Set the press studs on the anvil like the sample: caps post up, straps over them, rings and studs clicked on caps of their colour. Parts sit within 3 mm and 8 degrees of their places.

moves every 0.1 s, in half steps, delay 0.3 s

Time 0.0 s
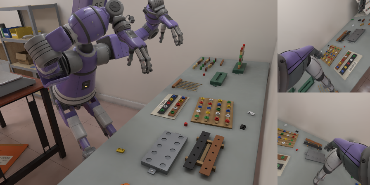C525 R491561442500600500566500425096t515488623i521606624m504606625r487607622e410538429 L532558528500600500434500575096t515512623i521394624m504394625r487393622e511553607

hold
B500500503
B500500510
B501500520
B501500531
B502500541
B502500550
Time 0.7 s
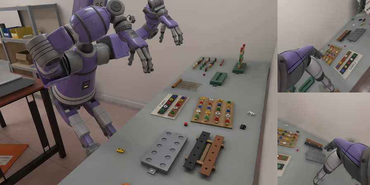C525 R494561444500600500568500427096t515488623i521606624m504606625r487607622e413538429 L532558531500600500432500573096t515512623i521394624m504394625r487393622e510553610

B502499557
B502499565
B503500572
B503500579
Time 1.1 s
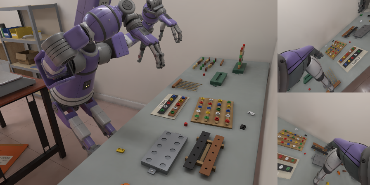C525 R507561457500600500577500437096t515488623i521606624m504606625r487607622e429538431 L534558548500600500423500563096t515512623i521394624m504394625r487393622e500553623

B503500581
B503499584
B503499585
B503500587
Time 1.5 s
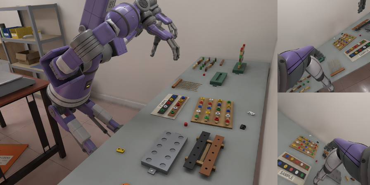C525 R524561480500600500589500455096t515488623i521606624m504606625r487607622e453538439 L530558575500600500411500545096t515512623i521394624m504394625r487393622e481553641

B503500584
B503500582
B503499577
B503500574
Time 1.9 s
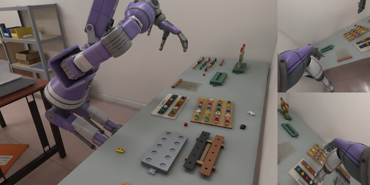C525 R536561511500600500597500478096t515488623i521606624m504606625r487607622e478538453 L519558604500600500403500522096t515512623i521394624m504394625r487393622e456553656

B503500567
B502500557
B502499550
B501499541
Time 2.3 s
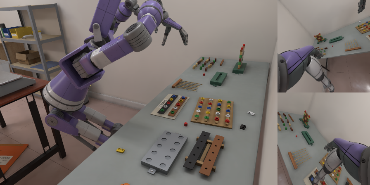C525 R540561535500600500600500496096t515488623i521606624m504606625r487607622e492538466 L506558624500600500400500504096t515512623i521394624m504394625r487393622e437553663

B501500531
B501500521
B501500511
hold
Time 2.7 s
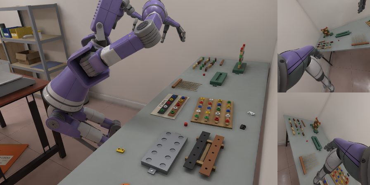C525 R540561555500600500599500511096t515488623i521606624m504606625r487607622e504538481 L494558637500600500401500489096t515512623i521394624m504394625r487393622e417553666

hold
hold
hold
hold
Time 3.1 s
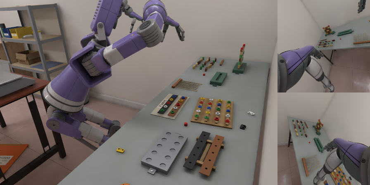C525 R540561557500600500599500513096t515488623i521606624m504606625r487607622e505538483 L492558639500600500401500487096t515512623i521394624m504394625r487393622e415553666

Ri499500500m500490500r500497501
Ri497500500m500466493r500476499
Ri495500500m501445471r501442481
Ri495500500m502450457r502440455
Rm502472461r503461449
Rm501492479
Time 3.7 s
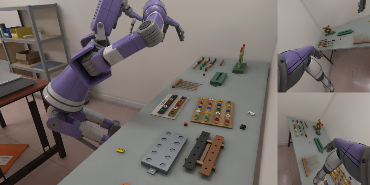C525 R540561557500600500599500513091t515488623i519606624m504583622r487591622e505538483 L492558639500600500401500487096t515512623i521394624m504394625r487393622e415553666

Rm501497492
Rm500500494r500500494
Rm500500496
hold
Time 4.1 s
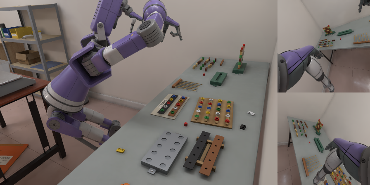C525 R540561557500600500599500513072t515488623i515605624m506544579r490540570e505538483 L492558639500600500401500487096t515512623i521394624m504394625r487393622e415553666

hold
hold
hold
hold
R502504491t500502501i500494502
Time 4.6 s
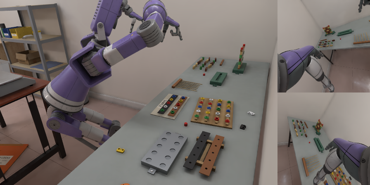C525 R540561557500600500599500513072t515488623i515605624m506544575r490540566e505538483 L492558639500600500401500487096t515512623i521394624m504394625r487393622e415553666

R504510483t500507502i500487502
R508520468500502500500t500512501i500484498
R512528455500504500500t500513501i500488496
R519540437500504500500t500510500i500491489
R522546424500506500500i501489484
R524552416500506500500i501489487e486538423
